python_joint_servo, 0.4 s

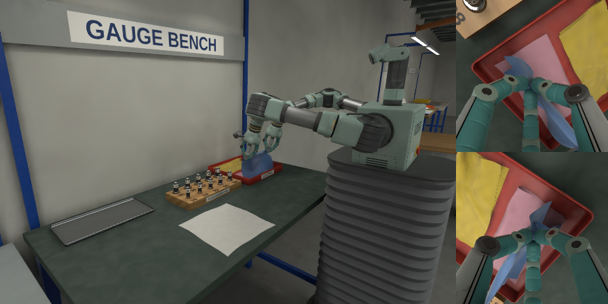R joints 104 21 -111 86 -115 80 43, 622 -97 987, 31 0 -95, -95 -1 -31, 4, tips 0 -8 147, 8 7 147, -9 7 147. L joints 104 22 -111 87 -115 80 43, 621 106 987, 31 0 -95, 95 0 31, 5, tips 0 7 146, 10 -7 147, -9 -7 147. Torso joints 373. Base. Camera -192 1156 1372, 64 -72 -26, -75 -67 0
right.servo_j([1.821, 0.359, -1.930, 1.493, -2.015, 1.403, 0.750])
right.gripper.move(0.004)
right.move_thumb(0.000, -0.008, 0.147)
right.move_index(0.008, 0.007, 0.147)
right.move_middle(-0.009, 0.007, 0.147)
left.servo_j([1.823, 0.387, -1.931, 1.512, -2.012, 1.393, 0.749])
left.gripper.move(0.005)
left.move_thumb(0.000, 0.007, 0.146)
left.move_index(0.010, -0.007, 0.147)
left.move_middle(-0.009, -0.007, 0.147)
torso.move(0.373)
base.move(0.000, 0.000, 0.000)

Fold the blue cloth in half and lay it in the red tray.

right.servo_j([1.793, 0.330, -1.926, 1.388, -2.046, 1.350, 0.723])
right.gripper.move(0.000)
right.move_thumb(0.000, -0.002, 0.144)
right.move_index(0.009, 0.005, 0.146)
right.move_middle(-0.008, 0.004, 0.147)
left.servo_j([1.794, 0.358, -1.925, 1.407, -2.043, 1.337, 0.723])
left.gripper.move(0.000)
left.move_thumb(0.000, 0.002, 0.143)
left.move_index(0.009, -0.005, 0.147)
left.move_middle(-0.008, -0.005, 0.147)
